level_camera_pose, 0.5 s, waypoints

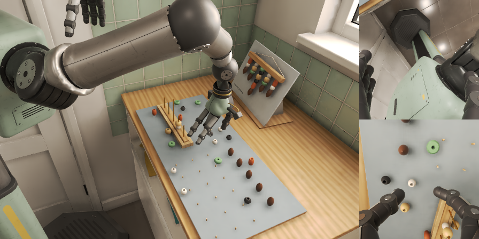R 136 619 719, 0 100 0, -82 0 -57, 41, tips 0 -30 145, 23 102 129, 0 28 146, -23 102 130. L -243 247 692, -16 98 -15, -12 -17 -98, 126, tips 0 76 145, 23 -74 147, 0 -74 147, -23 -74 147. Camera 728, 1 63 78, 100 -1 0
R534655430500600500418500443041t500500500i500500500m500500500r500500500 L439562423484598485488483402126t500500500i500500500m500500500r500500500

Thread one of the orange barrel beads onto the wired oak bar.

R561666413498600498427497431041
